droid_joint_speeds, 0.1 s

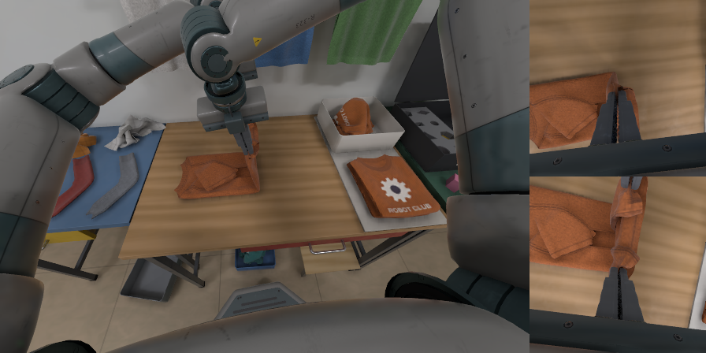R joints 122 14 -106 119 -77 80 -79, 491 -28 193, 21 -15 -97, -5 -99 14, 2. L joints 92 14 -75 86 91 -95 -111, 640 -34 191, 5 -17 -98, -6 -98 17, 4. Torso joints 598. Base. Camera 130 -12 536, 60 -10 -79, -17 -99 0

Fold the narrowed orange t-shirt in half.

[0.00, -0.08, 0.04, -0.08, 0.03, 0.03, 0.00, 1.00, -0.04, 0.12, 0.08, 0.05, 0.06, 0.02, -0.04, 1.00, 0.000, 0.000, 0.000, 0.00]
